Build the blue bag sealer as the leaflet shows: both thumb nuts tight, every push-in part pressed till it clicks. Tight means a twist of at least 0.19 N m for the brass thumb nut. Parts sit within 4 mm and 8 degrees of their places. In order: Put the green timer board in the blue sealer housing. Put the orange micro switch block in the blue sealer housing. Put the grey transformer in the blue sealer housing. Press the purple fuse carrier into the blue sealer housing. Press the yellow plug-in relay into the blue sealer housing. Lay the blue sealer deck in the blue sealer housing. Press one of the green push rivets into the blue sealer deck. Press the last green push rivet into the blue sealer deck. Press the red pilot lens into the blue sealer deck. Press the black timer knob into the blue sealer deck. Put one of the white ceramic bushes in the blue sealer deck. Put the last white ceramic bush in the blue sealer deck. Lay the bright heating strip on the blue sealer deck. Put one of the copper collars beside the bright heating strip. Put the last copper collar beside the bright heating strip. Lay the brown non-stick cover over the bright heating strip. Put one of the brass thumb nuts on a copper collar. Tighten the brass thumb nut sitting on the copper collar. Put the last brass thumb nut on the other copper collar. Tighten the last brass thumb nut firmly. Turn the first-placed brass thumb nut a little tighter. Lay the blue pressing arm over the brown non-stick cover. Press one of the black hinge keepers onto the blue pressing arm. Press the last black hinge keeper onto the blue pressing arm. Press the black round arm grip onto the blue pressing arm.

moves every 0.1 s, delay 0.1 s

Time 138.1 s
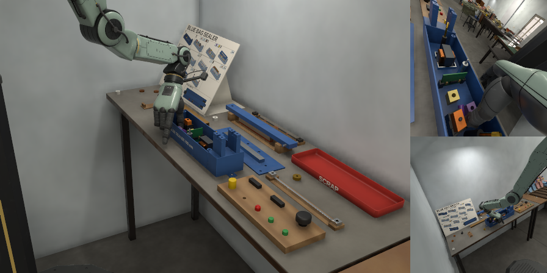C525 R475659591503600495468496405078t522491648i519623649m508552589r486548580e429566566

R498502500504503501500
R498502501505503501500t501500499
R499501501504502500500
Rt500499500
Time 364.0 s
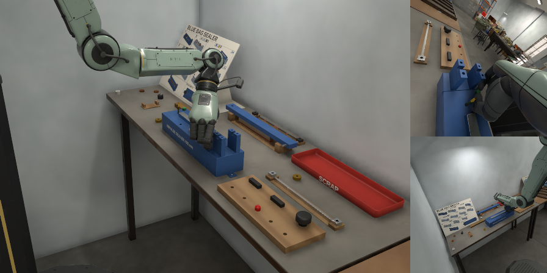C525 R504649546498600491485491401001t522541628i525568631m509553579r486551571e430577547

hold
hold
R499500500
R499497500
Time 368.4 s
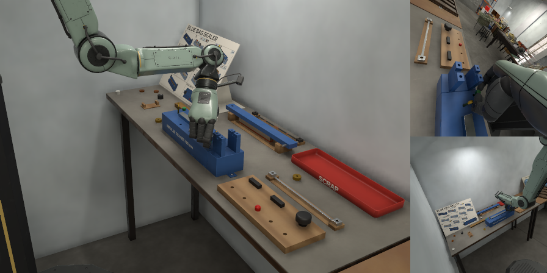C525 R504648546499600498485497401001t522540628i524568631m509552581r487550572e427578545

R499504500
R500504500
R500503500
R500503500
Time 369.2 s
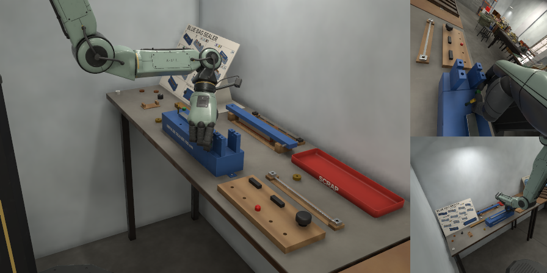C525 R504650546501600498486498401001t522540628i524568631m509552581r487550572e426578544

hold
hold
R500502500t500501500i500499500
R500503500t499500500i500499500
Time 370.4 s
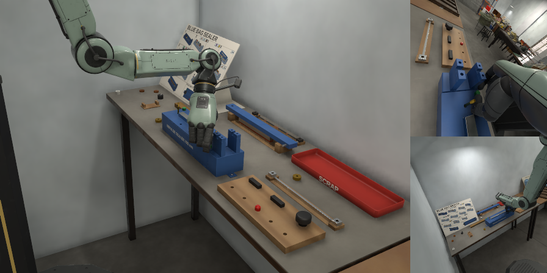C525 R504650545501600498486498401007t522537629i524573631m509552581r487550572e426578544

R502491503501500500500t501498500i501494499
R502494503504500501500t501499501r500499506
Rt500499500i500495500
R501499500i500496500
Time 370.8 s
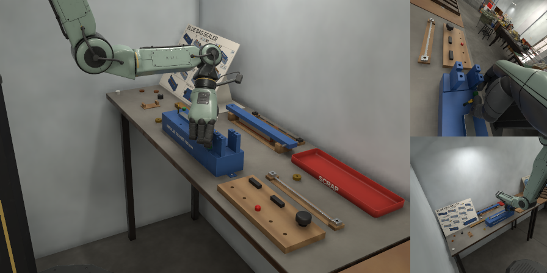C525 R505647547501600502486502401008t523534629i525568630m508552590r487549580e426578544

Ri501495500
Rt500503499i500498499m500500499
R499503500t501510497i502493496m500500497r500500497
R499505500t500502500i500499500m500501500r500499500
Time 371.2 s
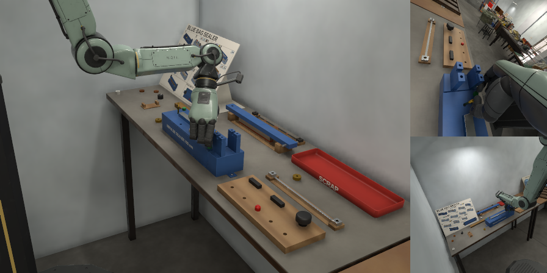C525 R505647547500600502486502401004t522535628i525564630m508552589r487548580e426578544

R500505500t500503501m500500501r500500501
R501504500t499502502
R500505500i499501502
R500506500t500506500
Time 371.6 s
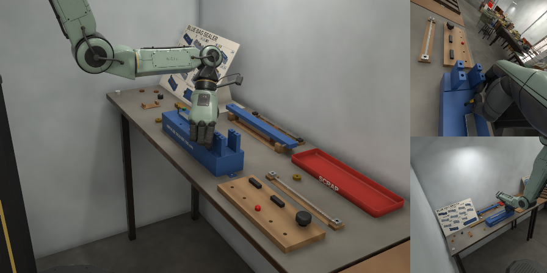C525 R505649547501600502486502401000t522540629i526561628m508552589r487548580e426578544

R500508500t500506500
R500509501t500506500
R500510501t501506497i500498500m500500499r500500499
R500512500t502514492i502491496m500500497r500500496
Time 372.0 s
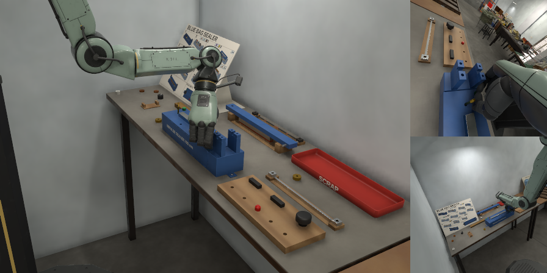C525 R505649547501600501486502401000t522543630i526561628m508552589r487548580e426578544

Rt503521487i503484491m500500496
Rm500500496r500500496
Rm500500496r500500497
Rm500500496r500500497
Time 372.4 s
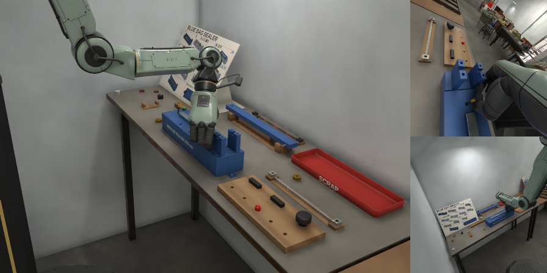C525 R505650547502600501486502401000t521544628i526558626m508552585r487548576e427578544

Rm500500496r500500497
R499512500t504521488m500500496r500501497
Rm500500496r500501497
R499513499m500500496r500501497
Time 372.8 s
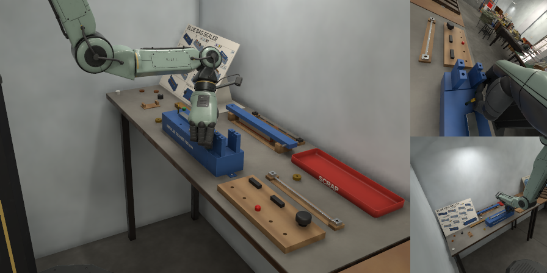C525 R505650547502600501486502401000t521544628i527558626m508552580r487549572e427578544

Rm500501497r500501497
hold
Rm500501499r500501498
R499510499m500501499r500502499
R499497499
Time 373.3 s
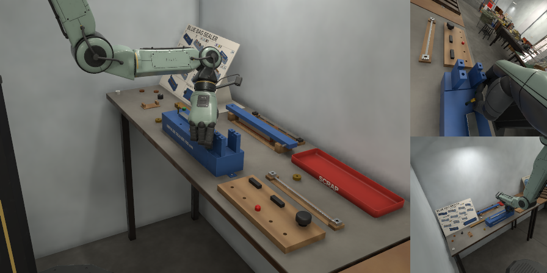C525 R505650547502600501486502401000t521544628i527558626m508553576r487550568e426578544

R499481499
R500467499t504523487i503484489
R500463498t504520489i503485490
R503470489500499500500t503513493i501493494m500499503r500498502
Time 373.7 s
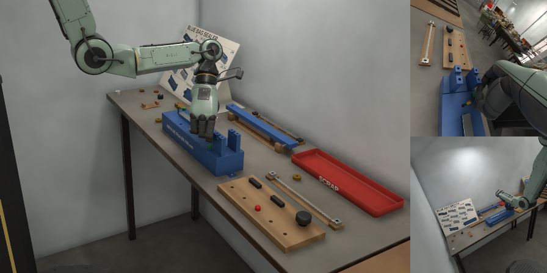C525 R505642547501600502486502401000t521547627i526559628m508554576r487552568e425579543

R509480478499496500500t502498499i499508500m500498509r500497508
R515491466498494501500t501488502i497519502m500499508r500499508
R519498457498492501500t501486502i496519503m500499509r500500508
R520501453498492500500m500500507r500499506
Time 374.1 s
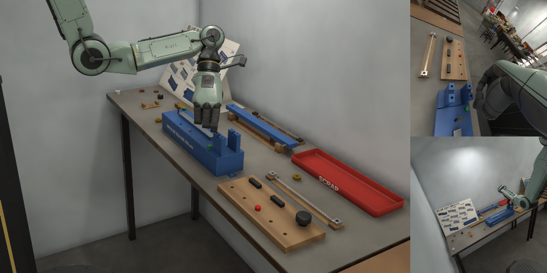C525 R509633538500600501492501400000t522545627i526566629m508552583r487549574e425579541

R519503452497492499500t500495500m500500505
R518509454497492499500
R518515457497492499500
R518521458497492499500
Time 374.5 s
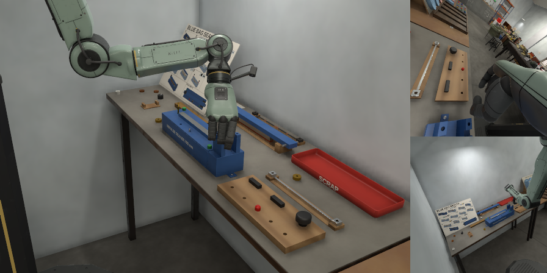C525 R517635517499600498504498400013t522534629i523579631m508552589r487548580e427579537

R518525459497492499500
R517526459497493498500
R516526460497493498500
R514523465498493498500
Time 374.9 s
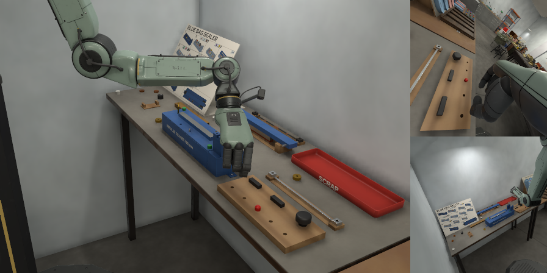C525 R525645498500600495516495401013t522534629i523579631m508552590r487548580e431577532

R512520471498494499500
R509514480498496499500
R505508488
R502503495
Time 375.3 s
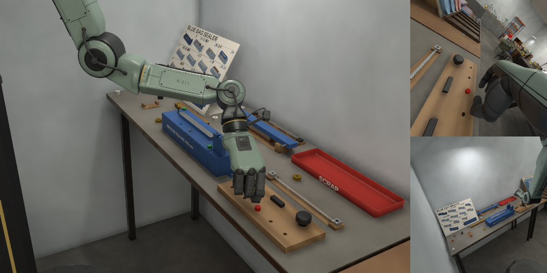C525 R531654485501600493525493403013t522534629i523579631m508552590r487548580e437575528

hold
hold
hold
hold
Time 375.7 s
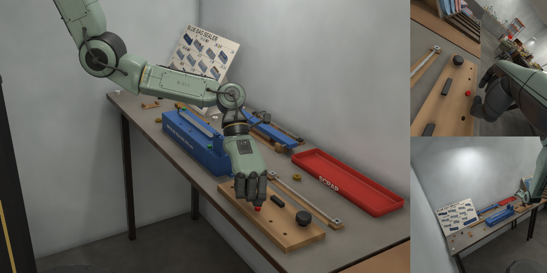C525 R531654484501600492525492403013t522534629i523579631m508552590r487548580e437575528

R506509501500499499500
R511517502
R510517501
R506513500
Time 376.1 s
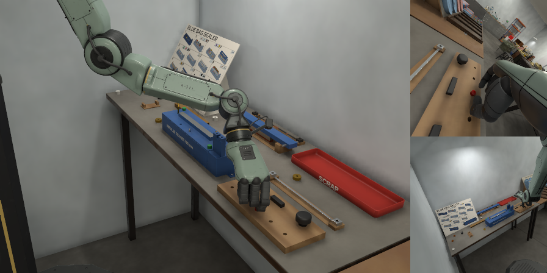C525 R534659484502600492526492404013t522534629i523579631m508552590r487548580e441574528

R502509501
R499505501
R499502500
R499502500500499500500
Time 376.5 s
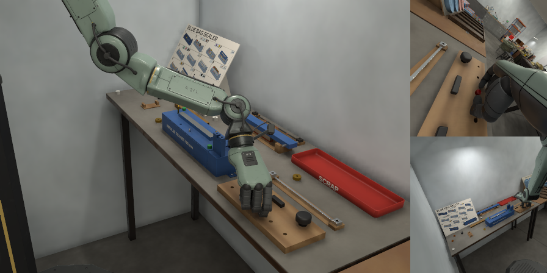C525 R535663484502600492525492404013t522534628i523579631m508552590r487548580e444572527

Rt500499501
R500502500500500500500t500501501i500498500
Rt500504501i501494500
hold
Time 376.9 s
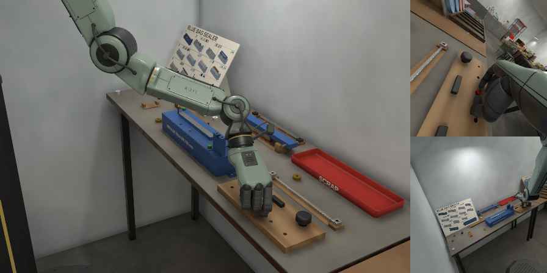C525 R535663485503600493526492404012t522534628i523579631m508552590r487548580e444572527

Ri501494500
Ri500494500
Ri500495500
Rt500502501i500494500
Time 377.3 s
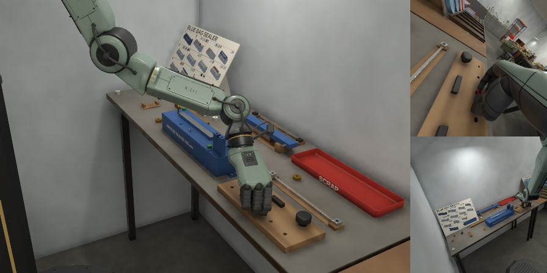C525 R535663485503600493526492404004t522538628i524571631m508552590r487548580e444572527

Rt500503500i500500499
Rt500499500i500498499
R499502500t501501499i501497498m500500498r500500498
Rt501502499i501495498m500499496r500500496
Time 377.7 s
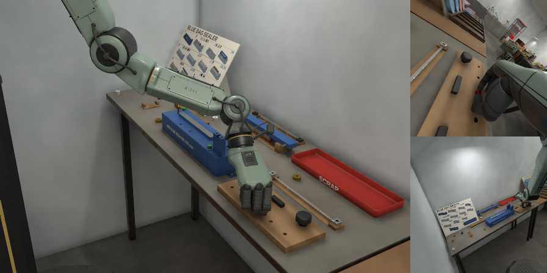C525 R535663485503600493526492404003t522539628i524570631m508552590r487548580e444572527

hold
Rt500504499i500495498m500500496r500500496
Rm500500496r500500497
Ri501495498m500500496r500500497
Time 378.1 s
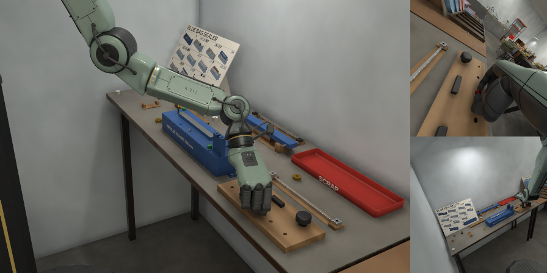C525 R535663484503600493526492404002t522539628i524568630m508552585r487549575e444572527

R499501500m500500496r500500497
R499497500
R499492501m500500496r500501497
R498481504
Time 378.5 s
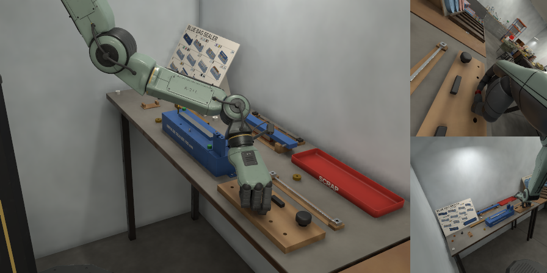C525 R535662484502600493526492404002t522539628i525568631m508552580r487549572e444572527

R495472509500499500500m500501497r500501497
R489470521500498500500
R483472533500498500500m500502498r500501498
R480473540500497501500
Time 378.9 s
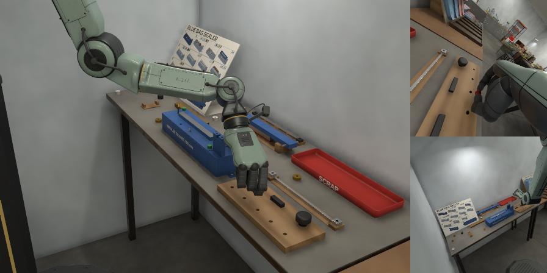C525 R532650491503600493528492404003t522539628i525568631m508553577r487550569e435576530

R479473542501497501500
R479473543501497501500r500501499
R479474543501497501500
R478478543501497501500
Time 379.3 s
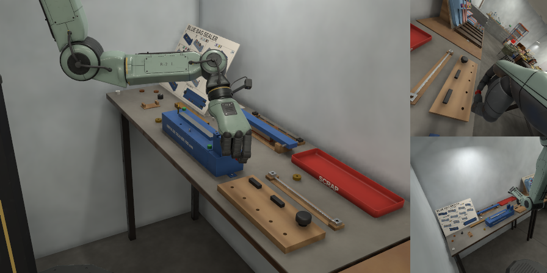C525 R522638510503600493532492406003t522539628i525568631m508554576r487551567e422580534

R477483545501497501500
R477490548501497501500
R476496549501497501500
R476500549501496501500
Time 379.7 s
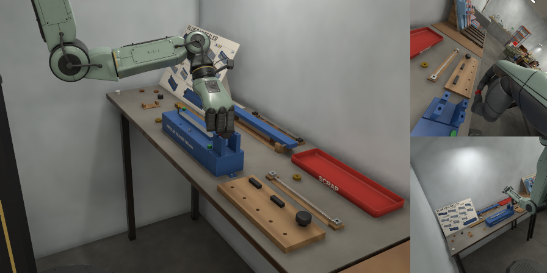C525 R512631530504600493536493407003t522539628i525568631m508554576r487551567e413581536

R476503549501496502500
R476507549501497501500
R476511548501497501500
R476513548501496501500
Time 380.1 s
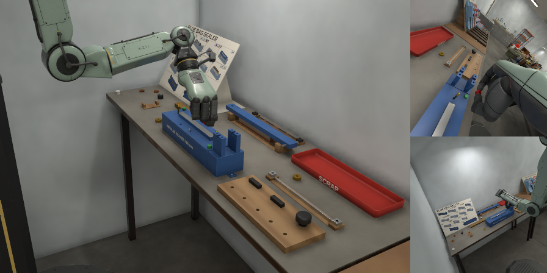C525 R501633551504600493541492409003t522539628i525568631m508554576r487551567e408582537

R476513548502496501500
R476514548502497502500
R476514548501497502500
R476514547501497501500
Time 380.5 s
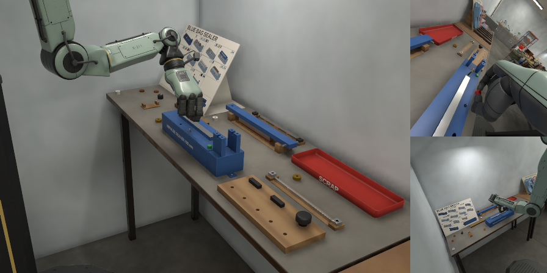C525 R490639572503600494546493411003t522539628i525568631m508554576r487551567e408582540

R478514545502497501500
R485516530
R493517514501499501500
R498512504t501505498i500496499
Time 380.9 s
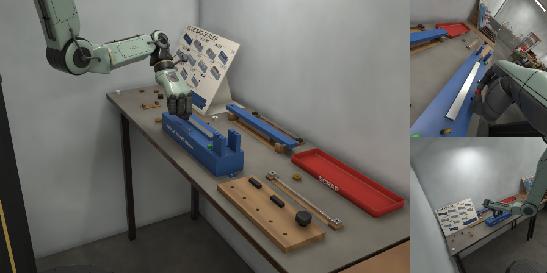C525 R482646588503600495549494413003t522539628i525568631m508554576r487551567e410581546

R500504501
hold
hold
hold
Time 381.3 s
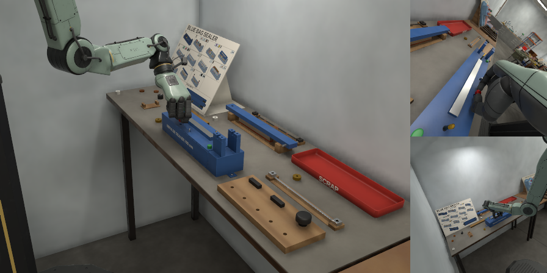C525 R482648588503600495549495413003t522539628i524568631m508554576r487551567e411581547

R500504501501499500500
R500507502502499499500
R500506501
R500504500
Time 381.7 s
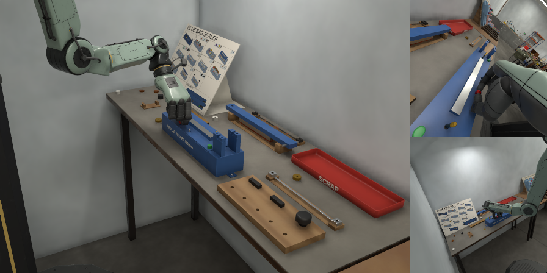C525 R482650589503600497550496413003t522539628i524568631m508554576r487551567e410581547

R500503500
R500502500
R500501500
hold
hold
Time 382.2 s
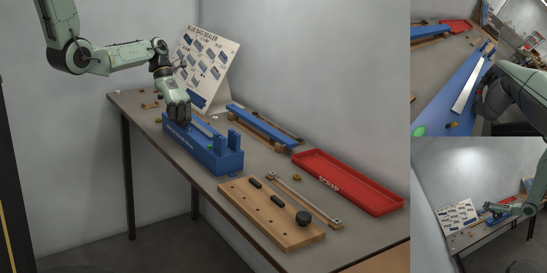C525 R482651589504600497550496413003t522539628i524568631m508554576r487551567e410581546

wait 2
R500501500t501502499i501498499
Rt500500501i500499500
Rt500499500i500501500
Rt500499500
Rt500499500i500501500
Rt500498500i500502500
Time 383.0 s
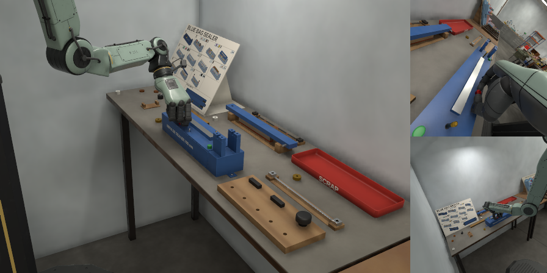C525 R482651589504600497550496413005t522538628i524569631m508554576r487551567e410581546

Rt500495500i499506500m500500501r500500501
Rt500495500i499509500m500499506r500498506
Rt500498501i499509500m500499507r500497508
Rt500501501i499506500m500500507r500497508
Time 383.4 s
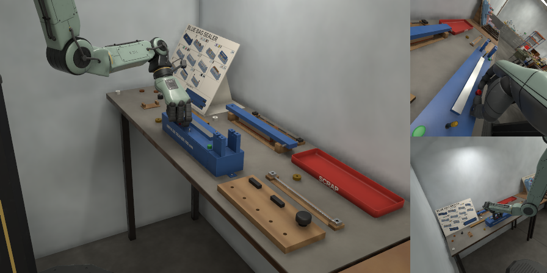C525 R482651589504600497550496413013t522533628i524576631m508553579r487550570e410581546

R500497500t500501501i499502500m500499509r500499508
R500491500t500502500r500500505
R500489500501500502500t501506498i501493498m500499503r500501501
R499493501504500504500t501513494i502486494m500500497r500500497
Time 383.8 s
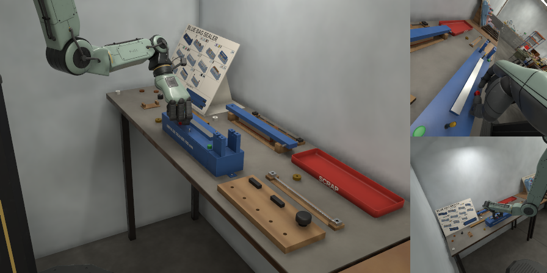C525 R482648589503600497550496413012t522535629i523579631m508552589r487548579e410581546

R499496502505500504500t500502500i500498500m500500501r500500501
Rt500499502i500499502r500500502
R500500500t499496503i499499503
Rt499500501i500496501
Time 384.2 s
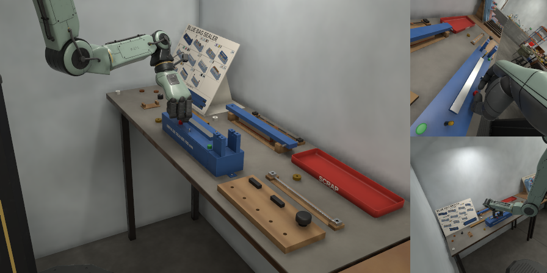C525 R481647589499600502550503413004t523539628i524573630m508552589r487548580e410581545

Rt500504500i501495500
Rt500505500i500495500
R500501500t500505500i500495500
R500504500t500504500i501495500
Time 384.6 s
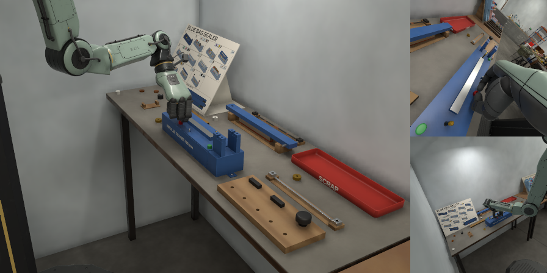C525 R481647589499600502550503413000t522543629i525567631m508552590r487549580e410581545

R500506500t500504500
R500506500t500504500
R499507500t501503498i500498499m500500499r500500499
R499509500m500500498r500500498
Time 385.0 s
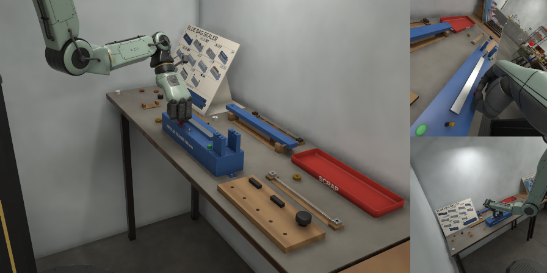C525 R481648589499600502550502413000t522546629i526563630m508552590r487549580e410581545

R499510500m500500497r500500497
R499511500
R499512500
hold
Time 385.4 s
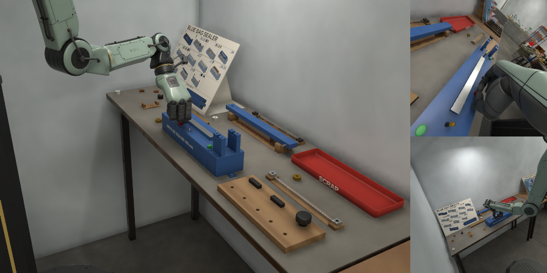C525 R481649589500600503550502413000t522545627i526563627m508552587r487549577e410581545

hold
R499499500
R499487500
R500478501m500500499r500500499
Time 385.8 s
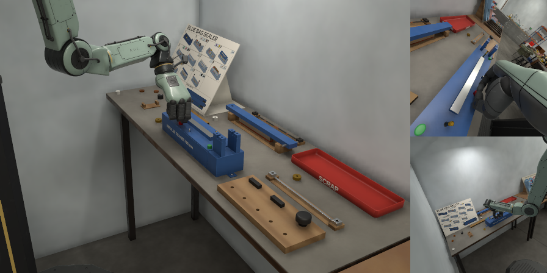C525 R481648589499600502550503413000t522546627i525563629m508552587r487549577e410581545

R500477500t500502499i500498499
R499484500t500503499i500497499m500501498r500500499
R500493500t501504499i501497499r500500499
Ri501496499
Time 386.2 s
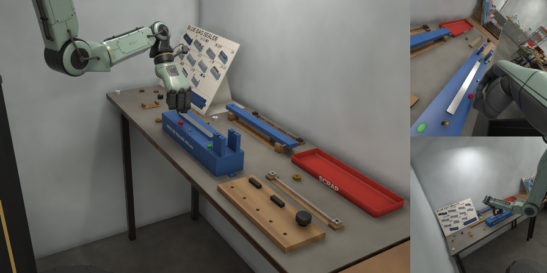C525 R481639589499600502550503413000t522547627i525562629m508552585r487549576e410581545

Rt501505498i501495498m500500499r500501499
Rt501506498r500501499
Rt500502500i500499500m500500496r500500497
R500499500t500501500i500500501r500500497
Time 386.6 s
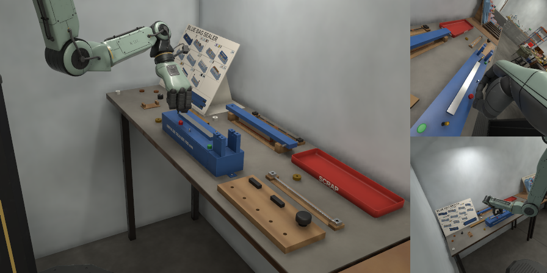C525 R481639589499600502550502413000t522547628i526561629m508553584r487550575e410581545

R500498500t500500499r500501497
R500498500500499500500i500499499m499500500r500501499
Ri500499499m500500501r500500501
hold
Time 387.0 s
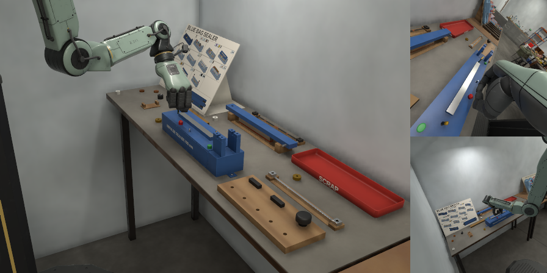C525 R481639589499600502551502414000t522546628i526562630m508553581r487550572e410581545

hold
Rt501502500i500500501
Rt501497506i498507508m500500501
Rt500479517i495528519m500500503r500500501
Rt497457521i495550519m500500506r500499504
